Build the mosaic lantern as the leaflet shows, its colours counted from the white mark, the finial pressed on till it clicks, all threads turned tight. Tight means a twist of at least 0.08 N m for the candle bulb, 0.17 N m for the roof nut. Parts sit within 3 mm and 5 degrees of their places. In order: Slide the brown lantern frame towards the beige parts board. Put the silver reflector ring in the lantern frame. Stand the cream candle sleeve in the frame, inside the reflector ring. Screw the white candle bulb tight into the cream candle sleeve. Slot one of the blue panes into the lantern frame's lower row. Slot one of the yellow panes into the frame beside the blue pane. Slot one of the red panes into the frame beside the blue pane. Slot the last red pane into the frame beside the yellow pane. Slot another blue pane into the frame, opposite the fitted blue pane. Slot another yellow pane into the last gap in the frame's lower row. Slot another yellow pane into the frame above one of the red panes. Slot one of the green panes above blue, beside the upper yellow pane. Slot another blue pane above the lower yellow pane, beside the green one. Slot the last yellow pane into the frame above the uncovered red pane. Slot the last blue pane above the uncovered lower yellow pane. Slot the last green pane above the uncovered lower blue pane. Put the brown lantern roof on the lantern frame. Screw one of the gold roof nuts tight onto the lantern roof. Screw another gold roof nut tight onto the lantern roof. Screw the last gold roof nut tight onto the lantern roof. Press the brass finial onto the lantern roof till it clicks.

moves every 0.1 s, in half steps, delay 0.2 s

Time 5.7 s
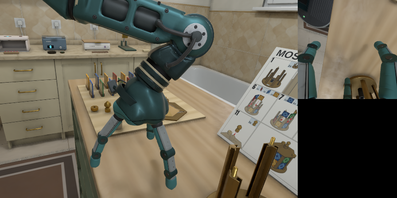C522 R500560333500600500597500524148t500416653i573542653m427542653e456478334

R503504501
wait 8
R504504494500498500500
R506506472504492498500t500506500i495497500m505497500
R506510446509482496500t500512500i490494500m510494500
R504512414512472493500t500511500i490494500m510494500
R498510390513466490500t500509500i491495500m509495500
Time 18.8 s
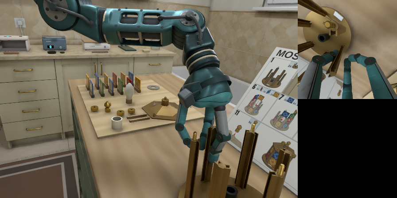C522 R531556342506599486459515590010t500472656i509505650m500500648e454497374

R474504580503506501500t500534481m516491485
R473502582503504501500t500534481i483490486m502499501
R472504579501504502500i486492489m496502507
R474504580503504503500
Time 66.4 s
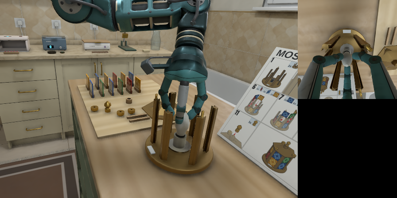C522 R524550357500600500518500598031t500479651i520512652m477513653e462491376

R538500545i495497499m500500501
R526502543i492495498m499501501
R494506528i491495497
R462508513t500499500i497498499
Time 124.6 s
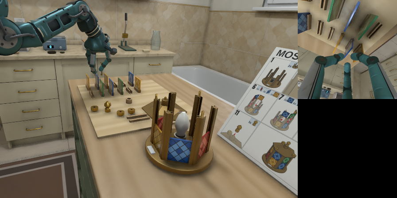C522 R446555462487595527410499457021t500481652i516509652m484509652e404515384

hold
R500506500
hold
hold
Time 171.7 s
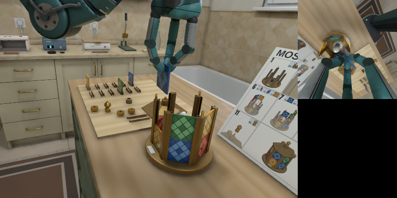C522 R512521355493600498424496565000t500493652i510506654m494503651e448501374

R497522503
R501512502
hold
hold
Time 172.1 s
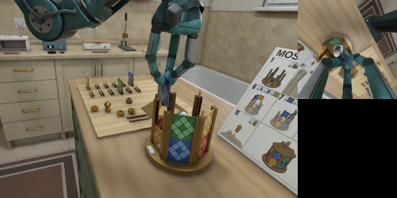C522 R512526355494600498425497566000t500493652i510506654m494503651e446503374

hold
hold
hold
hold
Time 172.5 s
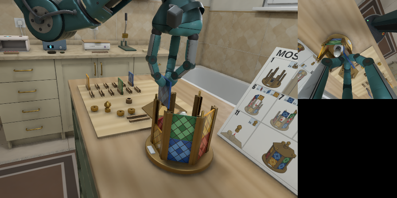C522 R512526355494600498425497566000t500493652i510506654m494503651e446503374

R498504501499500503500
R497506503498500505500
R497508503
R499510503
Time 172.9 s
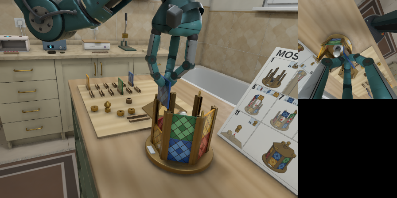C522 R512526355492600497425496566000t500493652i510506654m494503651e446503375

R501516502
R500518500
hold
R500506500
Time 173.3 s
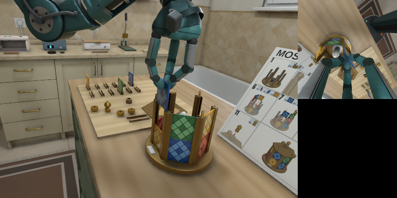C522 R512529355492600496425496565000t500493652i510506654m494503651e445503375

hold
hold
R500528500
R500552500
R498564501
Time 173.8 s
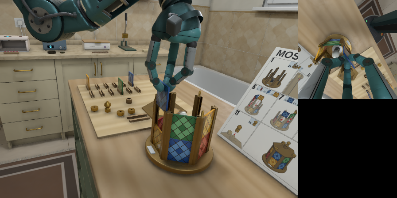C522 R512531355492600497425496566000t500493652i510506654m494503651e445504375

R500554500
R500542500
R500526500
R500514500
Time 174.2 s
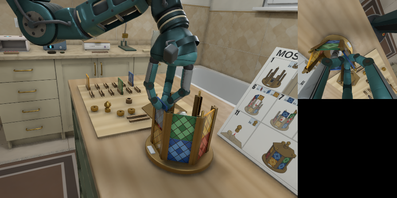C522 R512542355492600497425496565000t500493652i510506654m494503651e441506375

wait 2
Rt500511494
Rt500506496i486492491m509495494
Rt500496499i497499496m498501498
Rt500489501i505503499m491505501
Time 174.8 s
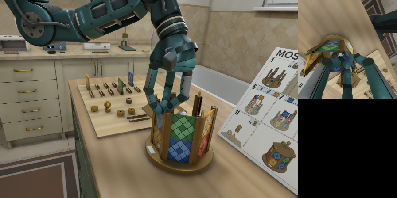C522 R512543355492600497425496566001t500493652i510506654m494504651e441506375

Rt500488501i506504499m489506501
Rt500489502i506504500m489506502
Rt500496500i504502500m495503501
Rt500499500i501501500
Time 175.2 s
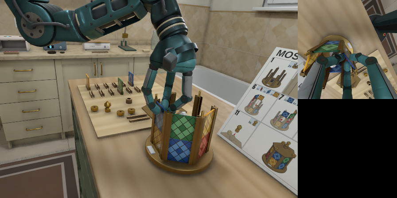C522 R512543355492600497425496566020t500481652i515509652m485509652e441506375

R500496500t500502500m501500500
R500470500
R498440505t500501500
R484428524500494500500
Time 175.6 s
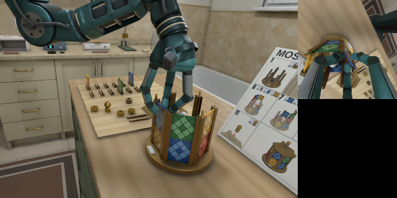C522 R512541355492600497425496566022t500481653i517510652m483510652e441506375

R466436549502484499500
R443462577503474501500
R426488599503468501500
R416508612504464500500
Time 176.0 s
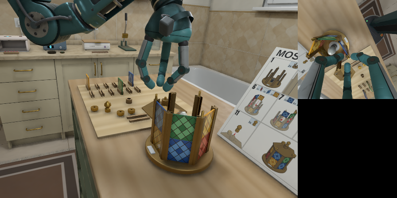C522 R506528364493600497418496558022t500481652i517510652m483510652e439507378

R415516615504464500500
R416520612504464500500
R418522611504464500500
R420522611504464500500
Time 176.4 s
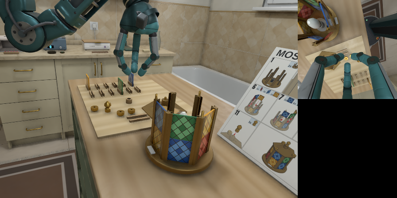C522 R489529387495600497406496535022t500481652i517510652m483510652e424512384

R422522610504464500500
R421522608504464500500
R422522605504466498500
R424522605504466498500
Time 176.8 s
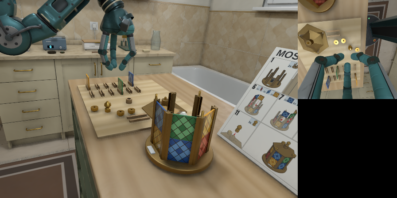C522 R473533410496600497401497510022t500481652i517510652m483510652e411515385

R424522605504466500500
R422524605504466500500
R423526607504466498500
R423528607504466498500
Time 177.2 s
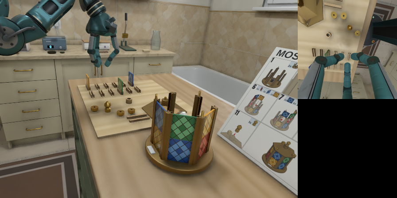C522 R457537431498600498401498486022t500481652i517510652m483510652e406515385

R425534607504466500500
R432550597504470500500
R441568583502474499500
R464578549502484499500
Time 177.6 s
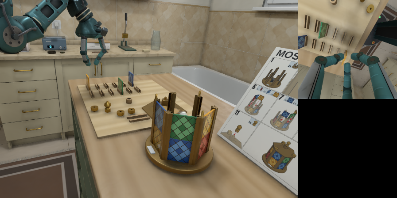C522 R442544452500600499407500463022t500481652i517510652m483510652e405515389

R487576521
R499560503
R500538500
R500520500
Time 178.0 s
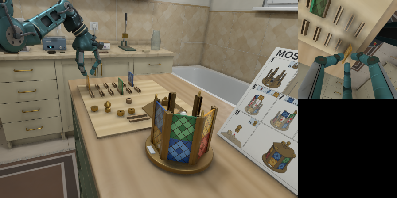C522 R437557458500600499410500457022t500481652i517510652m483510652e404515389

hold
hold
hold
hold
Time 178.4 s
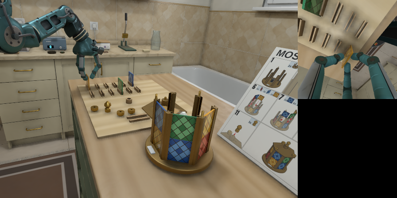C522 R437560458500600500410500457022t500481652i517510652m483510652e404515388

Rt500505500i496498500m504498500
hold
Rt500505500m504498500
Rt500505500i496498500m504498500
Rt500505500i496498500m504498500
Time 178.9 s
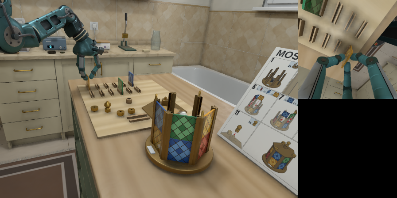C522 R437560458500600500410500457014t500486652i514508652m487508652e404515388

Rt500505500i496498500m504498500
Rt500500499i496497500m501500500
Rt500499499i495497499
Ri495497499
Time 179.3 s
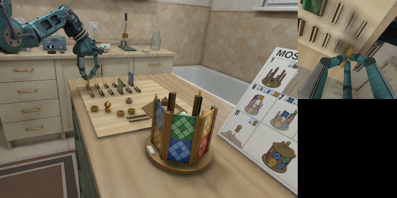C522 R437560458500600500410500457008t500489653i511506653m489506653e404515388

Rt500505498i497498498m505497498
Rt500511496i492495495m511494494
Rt500515493i487492491m516491490
R500486500t500515492i486491490
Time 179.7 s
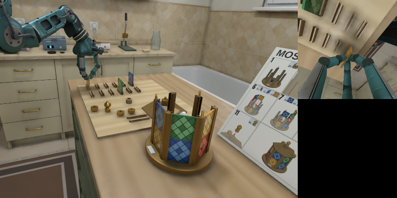C522 R437560458500600500410500457004t500488653i508505652m491505652e404515388

R500458500i487492491m512493492
R509430490500504500500t500514493i488492492m511493493
R526416470500512500500i489492492m511493493
R549420445500520500500i489492492m511493493
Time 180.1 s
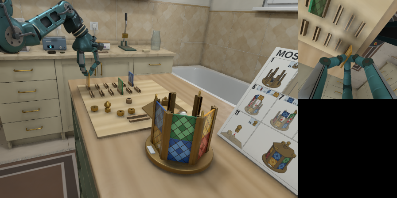C522 R438552458500600500409500458001t500489653i507504651m493504651e404515389

R567436425497528499500i489492492m511492493
R578452412497534499500i489491492m510492493
R582462406497536499500t500515492i489491492m510492493
R582466406497536497500i490491492m510492493
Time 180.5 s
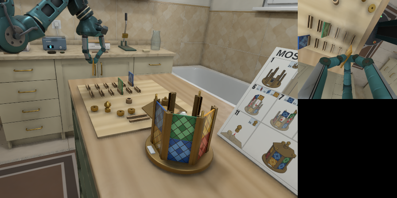C522 R450537444501600500403501475001t500488653i507504651m493504651e406515389

R582468406497536497500i490491492m510492493
R582468406497536497500i490491492m510492493
R584470405497536497500i490491493m510491493
R584470405497536497500i490490493m509491493
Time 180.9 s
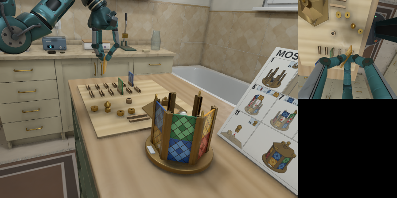C522 R467530424502600499400502500001t500489653i507504651m493504651e411514389

R584470405498536496500i491490493m509491493
R586470404498536496500i491490493m509491493
R587470401498538496500i491490493m509491493
R587470401498538496500i491489493m509490494
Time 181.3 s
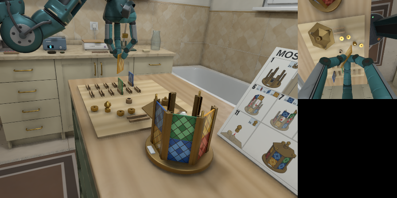C522 R484523405503600498403503525001t500489653i507504651m493504651e421512389

R587472401497538497500i491489493m509490494
R587476401497538497500i491489493m509490494
R587482401498538496500t500514493i486492491m513492491
R575504413498532496500
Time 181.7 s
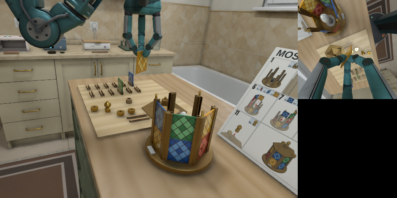C522 R501517384503600497414504550001t500489653i507504651m493504651e437507386

R556534436498524496500
R532550463498514496500
R514548486
R502536499
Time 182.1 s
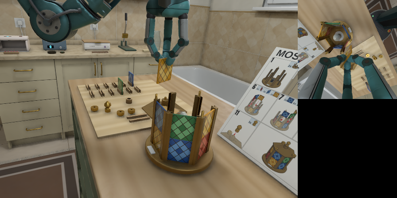C522 R513521370504600496424506565001t500488653i506504651m494504651e443504382

R499522503
R500510500
R502506499
hold
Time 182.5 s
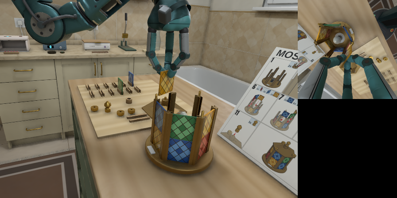C522 R513526370505600495424507565001t500488653i506504651m494504651e441506382

hold
hold
hold
hold
R496504502
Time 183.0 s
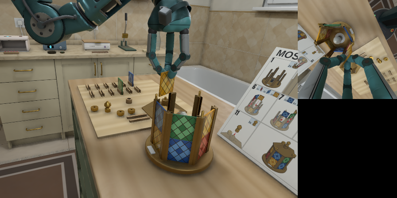C522 R513526370505600495424507565001t500488653i506504651m494504651e441506382

R493506503499500498500
R494508502
R499512503
R500516500
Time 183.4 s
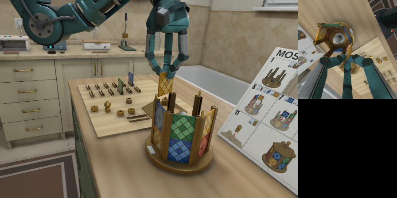C522 R512527371506600495424508565001t500488653i506504651m494504651e439506382

R500518500
hold
R500506500
hold
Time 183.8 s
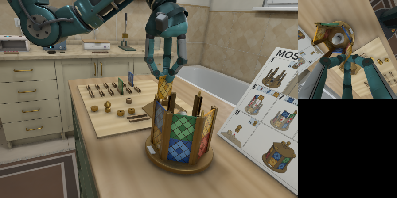C522 R512529371506600495424507565001t500488653i506504651m494504651e438507382

hold
R500528500
R500552500
R500564500
R500556500
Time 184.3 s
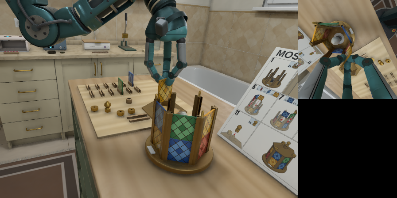C522 R512534371505600495424507565001t500488653i506504651m494504651e436508382

R500542500
R500526500
hold
R500506500
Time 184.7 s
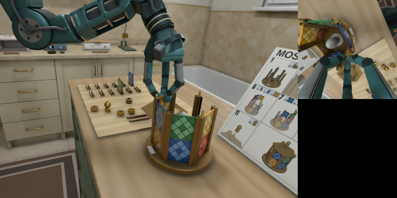C522 R512543371506600495424507565001t500488653i506504651m494504651e433509381

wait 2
Rt500512493i489494492m511494492
Rt500505496i497498496m503499497
Rt500496499i507504500m493504501
Rt500493500i510506502m490506502
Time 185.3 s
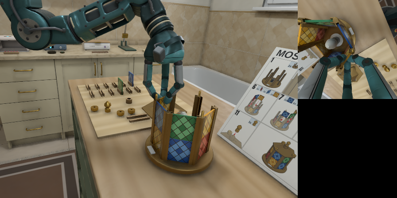C522 R512543371506600495424508565001t500488652i507504651m494504650e433509381

Rt500493501i511506503m489506503
Ri507504502
Rt500499500i502501500m498501500
hold
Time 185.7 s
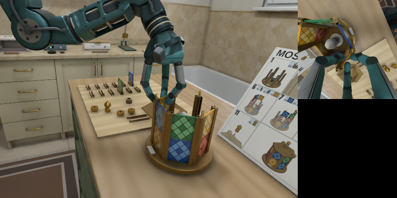C522 R512543371506600495424508565022t500481653i517510653m483510653e433509381

R500484500
R500454500
R496432517500498500500
R490432543503498501500
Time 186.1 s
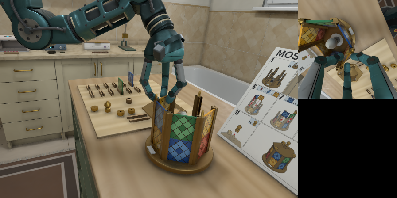C522 R512539371506600495424508565021t500481652i517510652m484510652e434509381

R481452579503498503500
R471480609504498505500
R466502628504496505500
R465514636504496505500
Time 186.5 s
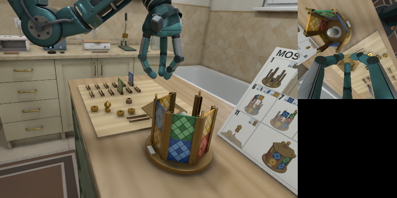C522 R509528385505600497423505564021t500481652i517510652m484510652e437507387

R465518636504496505500
R466520633506496504500
R466522633506496504500
R464524634507496506500
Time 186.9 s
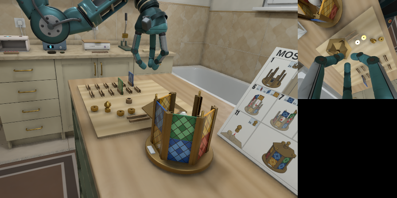C522 R501531413502600500421502562021t500481652i517510652m484510652e435507397

R465524636507496506500
R465524636506496504500
R465524636508496503500
R466526633508496503500
